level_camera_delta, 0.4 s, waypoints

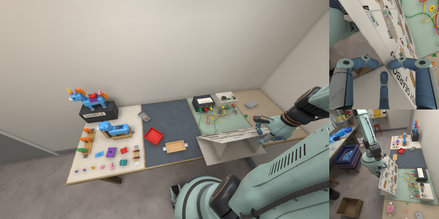R 467 498 224, -1 100 -1, 76 1 65, 25, tips 0 -22 130, 17 10 129, -17 10 129. Base. Camera 748, 0 78 62, 100 0 0

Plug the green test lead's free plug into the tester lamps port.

R496526517500500500516t500495503i509504505m493504505 B500500500
